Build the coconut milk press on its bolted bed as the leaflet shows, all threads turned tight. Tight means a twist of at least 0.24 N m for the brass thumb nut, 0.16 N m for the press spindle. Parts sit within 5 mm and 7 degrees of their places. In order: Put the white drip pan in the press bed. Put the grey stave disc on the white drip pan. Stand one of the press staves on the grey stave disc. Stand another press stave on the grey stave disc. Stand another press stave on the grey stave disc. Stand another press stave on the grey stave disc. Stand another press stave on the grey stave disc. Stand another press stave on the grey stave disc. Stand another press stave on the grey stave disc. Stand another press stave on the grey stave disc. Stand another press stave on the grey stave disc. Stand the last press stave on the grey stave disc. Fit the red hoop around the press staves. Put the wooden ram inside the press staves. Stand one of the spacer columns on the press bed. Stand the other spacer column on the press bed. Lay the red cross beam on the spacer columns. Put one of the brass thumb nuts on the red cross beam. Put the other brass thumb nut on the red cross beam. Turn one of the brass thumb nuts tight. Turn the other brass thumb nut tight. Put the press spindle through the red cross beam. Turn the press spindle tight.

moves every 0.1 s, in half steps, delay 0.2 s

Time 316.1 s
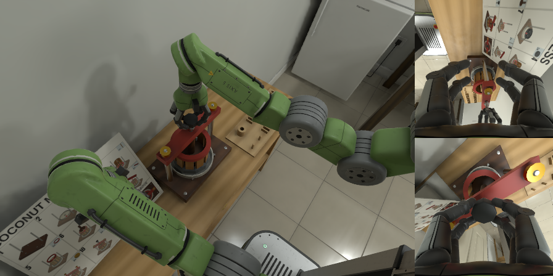C558 R496661368500600500597500525026t519480646i518521646m482521645r482479646e564620338 L458658307508596527421489560050t519533646i518467646m482466646r482533646e517627257

R504498499500614500500t499523489e496500501
R504498501500614500500t499523490r500533484e498498500
R504498501500614500500i500466484m500468485e498496500
R504498499500614500500e498500502
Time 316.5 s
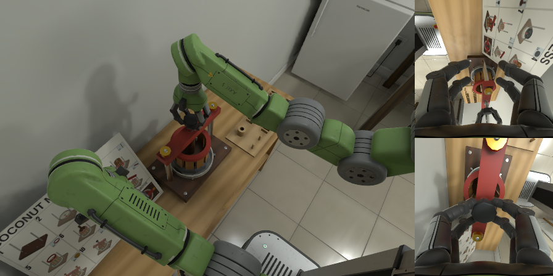C558 R496662368500600500578500438026t519480646i518522646m482521646r482479646e564621338 L458658307508596527421489560050t519533646i518467646m482466646r482533646e517626257

R504498499500614500500e498500502
R504498499500614500500e498500502
R504498499500614500500e498500502
R504498499500614500500e498500502
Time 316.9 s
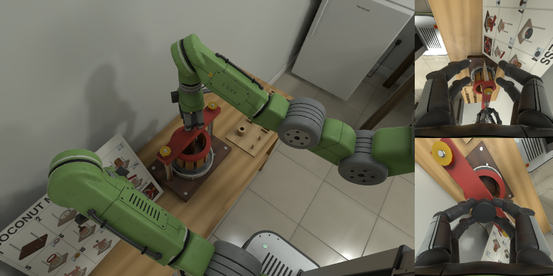C558 R495662368500600500518500402026t519480646i518522646m482521646r482479646e564621338 L458658307508596527421489560050t519533646i518467646m482466646r482533646e517626257

R504498499500614500500e498500502
R504498499500616500500e500500502
R504498499500614502500e500500502
R504498499500614502500e498500502
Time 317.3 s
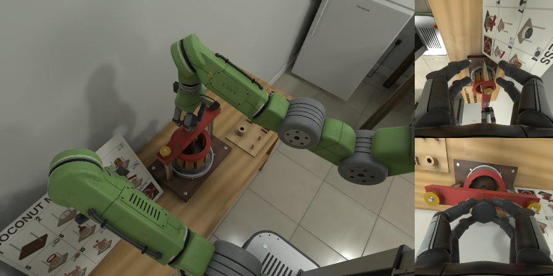C558 R496662368500600500441500419026t519480646i518522646m482521646r482479646e564621338 L458658307508596527421489560050t519533646i518467646m482466646r482533646e517626257

R504498499500614500500e498500502
R504498499498614500500e496500503
R504498499500614500500e498500502
R504498499500614500500e498500502
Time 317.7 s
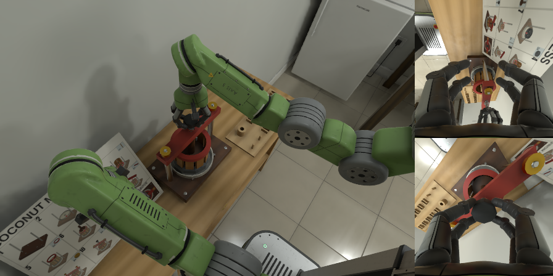C558 R496662368500600500401500489026t519480646i518522646m482521646r482479646e564621338 L458658307508596527421489560050t519533646i518467646m482466646r482533646e517626257

R504498499500614502500
R504498499500614502500t499522490i501467484m501468485r501532484
R504498499500608500500e495514503
R502498500500570500500
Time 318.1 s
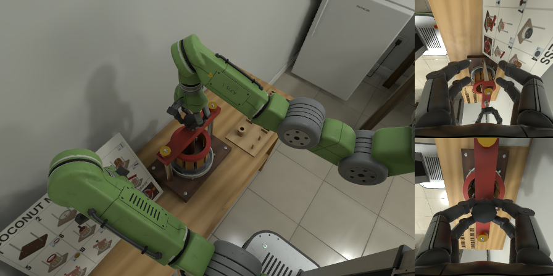C558 R496662368500600500424500565026t519480646i518522646m482521646r482479646e564622338 L458658307508596527421489560050t519533646i518467646m482466646r482533646e517626257

Rt499523490i501466483m501468485r501533484
hold
hold
R504498499500500500500
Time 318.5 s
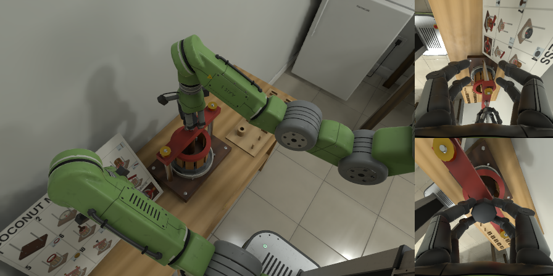C558 R496662368500600500466500594026t519480646i518522646m482521646r482479646e563624338 L458658307508596527421489560050t519533646i518467646m482466646r482533646e517626257

hold
Rt499512496i501482494m501483494r501518494
R504498499500498500500t500499500i500499500m500499500r500501500
R502498500500496500500i500501500m500501500r500499500
R502498500500494500500t500499500i500501500m500501500r500499500
R504498499500488500500t500499500i500501500m500501500r500499500
R504500499500480502500t500498500i500502500m500502500r500498500
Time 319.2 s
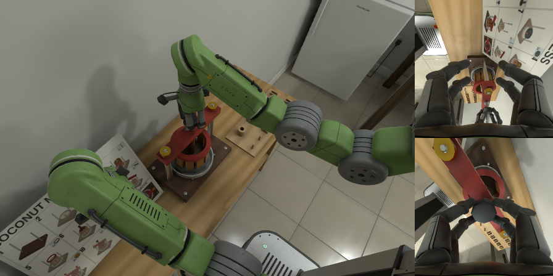C558 R496662368500600500464500593030t520478646i518524647m482523646r482477646e563624338 L458658307508596527421489560050t519533646i518467646m482466646r482533646e517626257

R502500500500456500500t499492500i500507500m500507500r500493500
R504500499500420500500t499491500m500509500r500492500
R502496500500394500500t499495500i500504500m500506500r500494500
R504498499500386500500m500502500r500498500
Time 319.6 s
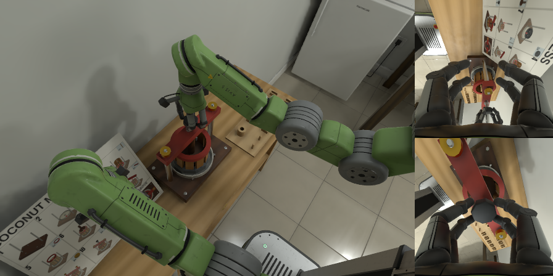C558 R496662368500600500449500586037t519474646i518527647m482526646r482474647e563623338 L458658307508596527421489560050t519533646i518467646m482466646r482533646e517626257

R502496500500386500500
R504500499500386500500
R504498499500386500500
R504500499500386500500e500490500
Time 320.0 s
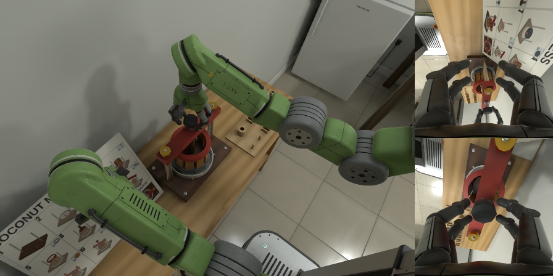C558 R496662368500600500403500525046t519469646i518531647m482532646r482469647e564619338 L458658307508596527421489560050t519533646i518467646m482466646r482533646e517626257

R502498502500386500500e496496503
R502498500500384500500
R502498500500384500500e496500501 Le496498503
R504498499502386500500e498504500
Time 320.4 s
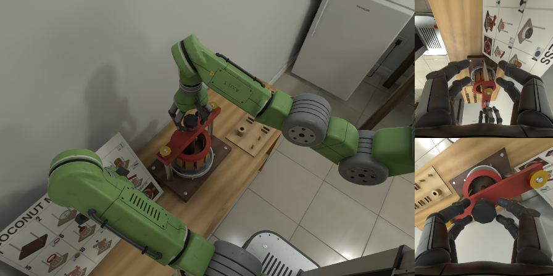C558 R496662368500600500416500446046t518469646i518531647m482531646r482469647e565617338 L458658307508596527421489560050t519533646i518467646m482466646r482533646e517626257

R504500499502386500500e498504500
R502496500500386500500e498498502
R504500499500386500500e498500502
R504498499500386500500e498500502
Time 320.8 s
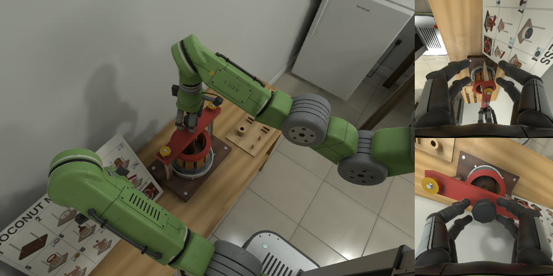C558 R496662368500600500483500402046t518469646i518531647m482531646r482469647e565617337 L458658307508596527421489560050t519533646i518467646m482466646r482533646e517626257

R504500499500384500500e498502502
R502498500500384500500e498500502
R502498500500384500500e498500502
R504498499500386500500e498502500
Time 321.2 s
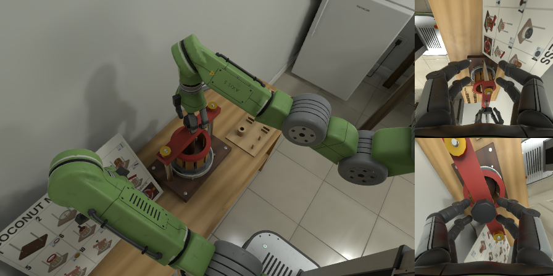C558 R496662368500600500560500420046t518469646i518531647m482531646r482469647e565617337 L458658307508596527421489560050t519533646i518467646m482466646r482533646e517626257

R504498499500386500500e498502500
R502498500500386500500e498500500
R502498500500384500500e498500500
R504498499500384502500e500502500
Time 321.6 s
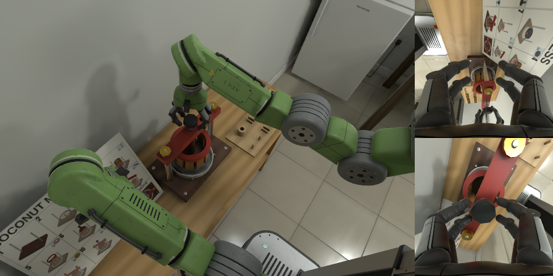C558 R496662368500600500600500490046t518469646i518531647m482531646r482469647e565617338 L458658307508596527421489560050t519533646i518467646m482466646r482533646e517626257

R504498499500386502500e500502500
R504498499500386500500e498498500
R502500500502384500500e496496501
R502500500500384500500e498494500
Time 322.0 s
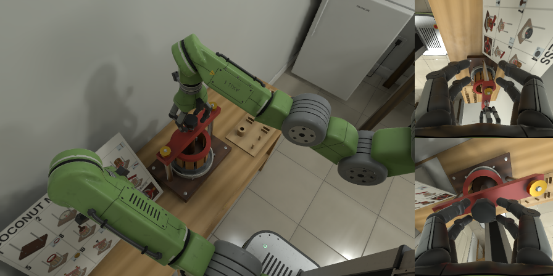C558 R496662368500600500575500566046t518469646i518531647m482531646r482469647e565617337 L458658307508596527421489560050t519533646i518467646m482466646r482533646e517626257

R504500499500410500500
R504498501500454500500
hold
hold
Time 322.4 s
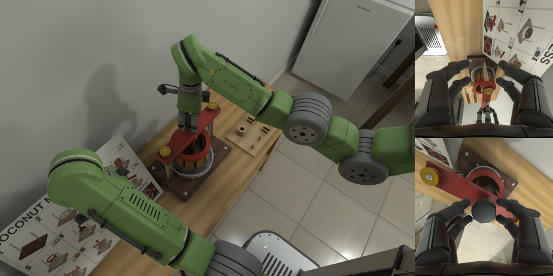C558 R496662368500600500507500600046t518469646i518531647m482531646r482469647e565616337 L458658307508596527421489560050t519533646i518467646m482466646r482533646e518626257

hold
Rt500505500i500494500m500495500r500506500
R502498498500502500500t500511500i500489500m500489500r500511500
Rt500505500i500496500m500495500r500505500
R502498500500504500500t500508498i500487496m500487497r500513496
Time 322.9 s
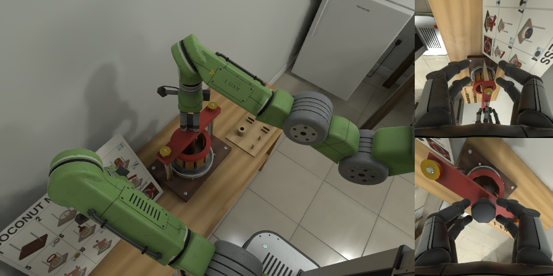C558 R496662368500600500502500600044t518470646i518530647m482530646r482470647e565615337 L458658307508596527421489560050t519533646i518467646m482466646r482533646e518626257

R504500499500512500500t500518493i500473489m500474490r500526489
R504498499500526502500t500527488i500462480m500462481r500538481
R504498499500560502500t500521491i500469486m500470486r500531486
R504498499500592500500
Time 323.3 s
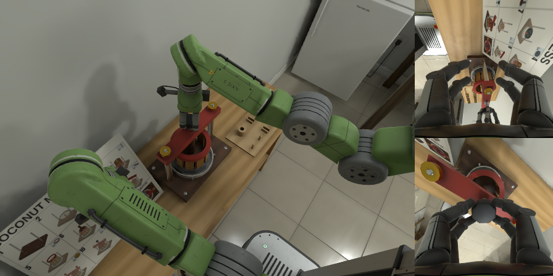C558 R496662368500600500506500600028t519478646i518522646m482522646r482478646e565615337 L458658307508596527421489560050t519533646i518467646m482466646r482533646e518626257

R504498499500610500500t499521491i500468485m500468485r500533485
R504498499500614500500t499524489i500464481m500464482r500536481
R504498499500614500500t499526487i500460477m500460478r500540478
R502498500500614500500t499527486i500459476m500460477r500541476e493510504
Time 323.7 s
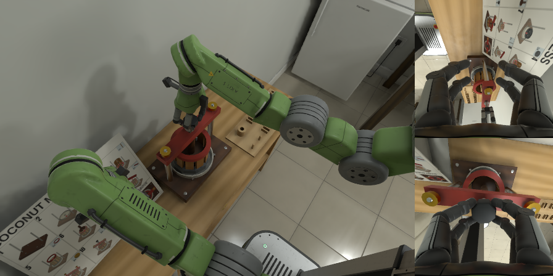C558 R496662368500600500559500580025t520480645i518521645m482522645r482479645e564619338 L458658307508596527421489560050t519533646i518467646m482466646r482533646e518626257

R502498500500614502500e496500503
R502498500500614502500r500541477e500496500 Le495506503
R502498500500614500500e498498502
R502498500500614500500e496498503
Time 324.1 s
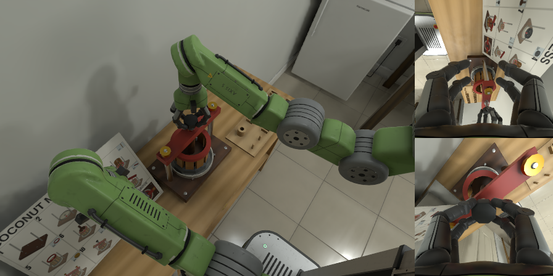C558 R496662368500600500599500512024t520481645i518520645m482521645r482479645e564622338 L458658307508596527421489560050t519533646i518467646m482466646r482533646e518626257

R502498500500614500500e498498502
R502498500500614502500
R502498500500614500500e495506503
R502498500500616500500e498496502 Le498502502
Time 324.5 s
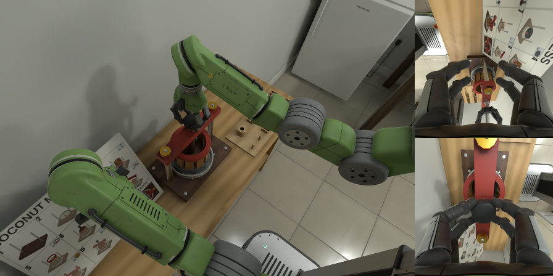C558 R496663368500600500576500435024t520481645i518520645m482521645r482479645e564621338 L458658307508596527421489560050t519533646i518467646m482466646r482533646e517627257

R502498500500616500500e496496501
R502498500500614500500e496502501
R502498500500614500500e496500503
R502498500500614500500e496498501
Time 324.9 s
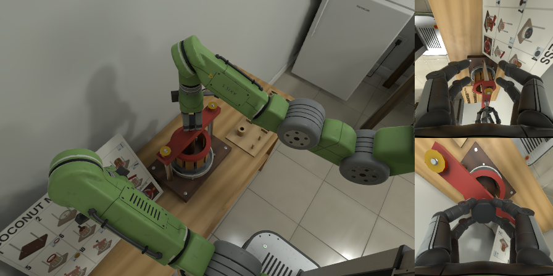C558 R496663368500600500504500400024t520481645i518520645m482521645r482479645e564622338 L458658307508596527421489560050t519533646i518467646m482466646r482533646e517627257

R502498500500614500500e496498501
R502498500500616500500e496500503
R504498499500614500500t498526488i501460477m501460477r501541477e496500503
R504498501500614500500i501460477m501460477r501541477e498500502
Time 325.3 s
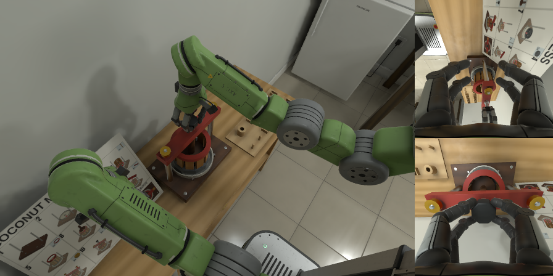C558 R496663368500600500430500428024t520481645i518520645m482521645r482479645e564622338 L458658307508596527421489560050t519533646i518467646m482466646r482533646e517627257

R504498499500614500500i501460477m501460477r501541477e496500503
R504498499500614500500t498526487i501460477m501460477r501541477e496500503
R504498499500616502500i501460477m501460477r501541477e498500502
R504498499500616502500i502460477m502460477r502541477e498500502
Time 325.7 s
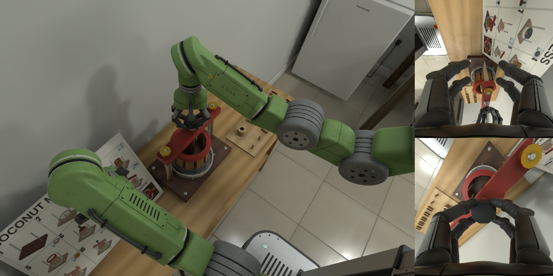C558 R496663368500600500400500502024t520481645i518520645m482521645r482479645e564622338 L458658307508596527421489560050t519533646i518467646m482466646r482533646e517627257

R504498499500614500500i502460477m502460477r502541477
R504498499500606500500i502460477m502460477r502541477
R504498499500570500500i502460477m502460477r502541477
Ri502460477m502460477r502541477
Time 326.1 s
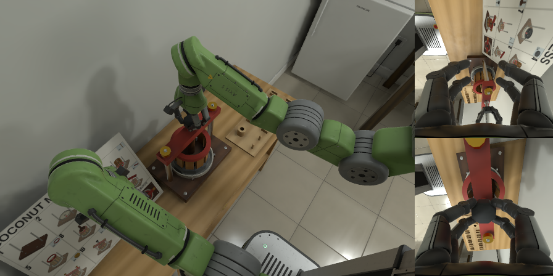C558 R495663368500600500434500575024t520481645i518520645m482521645r482479645e563623338 L458658307508596527421489560050t519533646i518467646m482466646r482533646e517627257

Ri502460477m502460477r502541477
Ri502460477m502460477r502541477
Rt499520491i502468484m502468484r502533484
Rt499507497i501488496m501488496r501512496
R504498499500498502500t500499500i500500501m500500501r500500501
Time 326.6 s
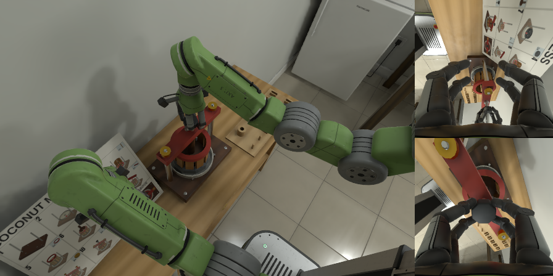C558 R495663368500600500459500591024t520481645i518520645m482521645r482479645e563625338 L458658307508596527421489560050t519533646i518467646m482466646r482533646e517627257

R504498499500496502500t500499500i500501500m500501500r500499500
R504498499500492500500t500499500i500501500m500501500r500499500
R504500499500484500500t500498499i500501499m500501499r500499499
R502498500500470500500t499494501i500506500m500505500r500495500
R504498499500438500500t499492501i500507500m500507500r500493500
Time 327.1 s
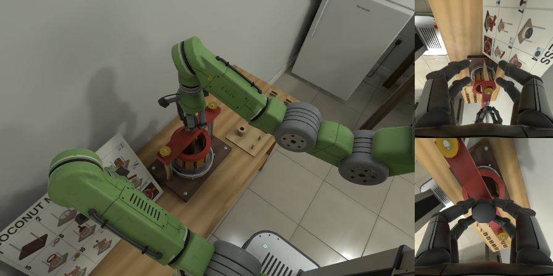C558 R496663368500600500457500590029t520478645i518523646m482524646r482476646e563625338 L458658307508596527421489560050t519533646i518467646m482466646r482533646e517627257

R504498499500406500500i500507501
R504498499500390500500t499497501i500503501m500503501r500497501
R502498500500388500500t499499501
R502498500500388500500
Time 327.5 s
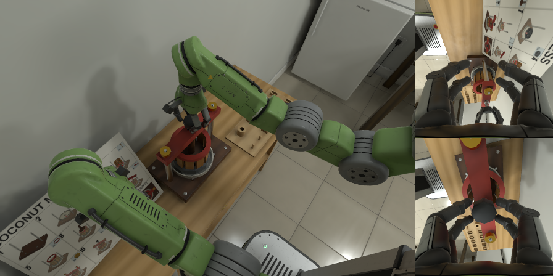C558 R496663368500600500424500565043t519471646i518530646m482530646r482470646e564623338 L458658307508596527421489560050t519533646i518467646m482466646r482533646e517627257

R502498502500388500500
R502498502500386500500
R504498499500386500500
R504498499502388500500e500494500
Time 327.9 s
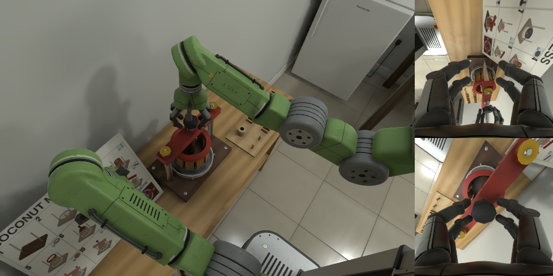C558 R496663368500600500401500489046t518470647i518531647m482531647r482469647e565619338 L458658307508596527421489560050t519533646i518467646m482466646r482533646e517627257

R504498499502388500500e498502500
R502500500500386500500e498502502
R502498500500386500500e498500502
R504498499500388500500e498502502
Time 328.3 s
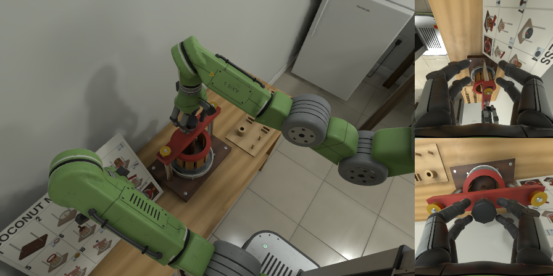C558 R496663368500600500439500420045t518470647i518531647m482531647r482469647e565617337 L458658307508596527421489560050t519533646i518467646m482466646r482533646e517627257

R504498499500388500500
R504498499500386500500
R504498499500386500500
R504500499500386500500
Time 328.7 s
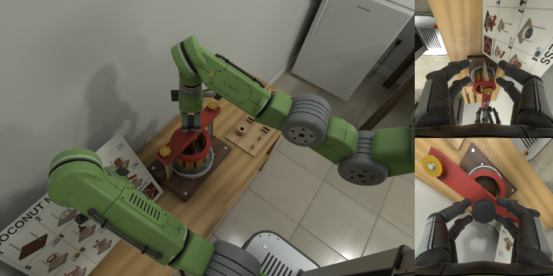C558 R496663368500600500516500401045t518470647i518531647m482531647r482469647e565617337 L458658307508596527421489560050t519533646i518467646m482466646r482533646e517627257

R502498500500388502500
R502498500500388502500
R502498500502388500500
R504498499502386500500
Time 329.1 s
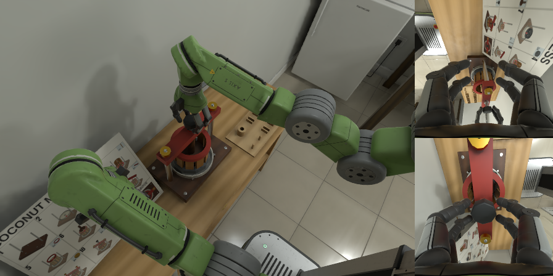C558 R496663368500600500583500444045t518470647i518531647m482531647r482469647e566612337 L458658307508596527421489560050t519533646i518467646m482466646r482533646e517627257

R504498499500386500500
R504498499500386500500
R502498500500388500500
R502500500500388500500
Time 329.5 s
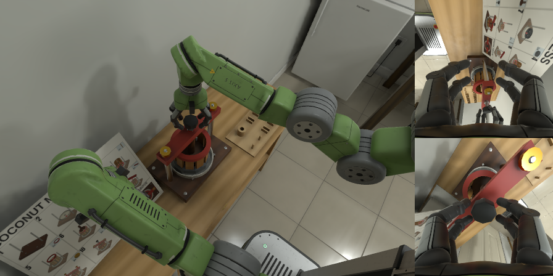C558 R496663368500600500597500522045t518470647i518531647m482531647r482469647e566612337 L458658307508596527421489560050t519533646i518467646m482466646r482533646e517627257

R504500499500386500500
R504500499500386500500
R504498499500394500500
R502498500500432502500
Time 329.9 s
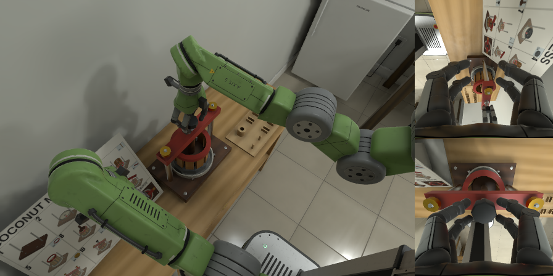C558 R496663368500600500542500591045t518470647i518531647m482531647r482469647e566612337 L458658307508596527421489560050t519533646i518467646m482466646r482533646e517627257

hold
R504498499500496500500
R504498499
hold
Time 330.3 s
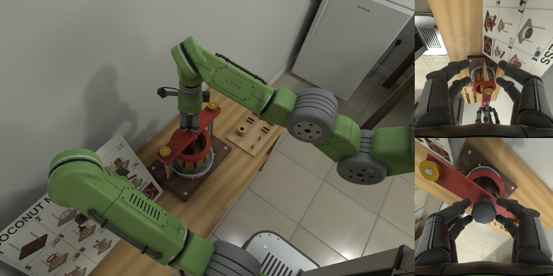C558 R495663368499600500502500600045t518470647i518531647m482531647r482469647e566612337 L458658307508596527421489560050t519533646i518467646m482466646r482533646e517627257

hold
hold
Rt500506500i500494500m500494500r500506500e495506503
R504498499500502500500t500511500i500489500m500489500r500511500
Rt500508498i500488497m500488497r500512497
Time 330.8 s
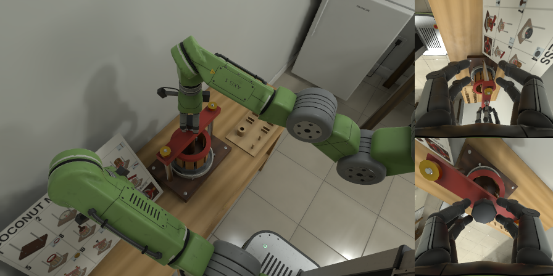C558 R496663368500600500503500600045t518470647i518531647m482531647r482470647e566612337 L458658307508596527421489560050t519533646i518467646m482466646r482533646e517627257

R502498500498504500500t500501500i500498500m500499500r500501500
R502498500498512500500t500509498i500488497m500489497r500511497
R502498500500526500500t500521492i500472488m500473489r500528489
R504498499500560500500t500531485i500458477m500458477r500542477
